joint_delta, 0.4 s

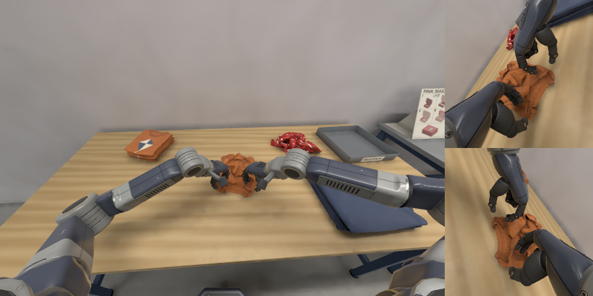R joints 52 89 -101 106 72 -45 23, 486 -124 876, 0 0 -100, 78 62 0, 37, tips 15 21 124, 24 74 125, 6 74 125, -10 40 66, -21 39 59. L joints 30 63 -77 99 49 -72 25, 496 10 874, 0 0 -100, -79 62 0, 33, tips 15 -24 124, 24 -72 125, 6 -73 125, -10 -40 65, -21 -39 59. Torso joints 515. Base. Head 0 40. Camera 118 -1 1386, 76 0 -65, 0 -100 0

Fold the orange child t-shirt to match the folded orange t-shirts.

R498462465490446522513499t499499501i500499500m500499501r500500501l500500501 L512471463491470536498502t501503500i500500500m500501500r500500501l500500501 T501 B500500500
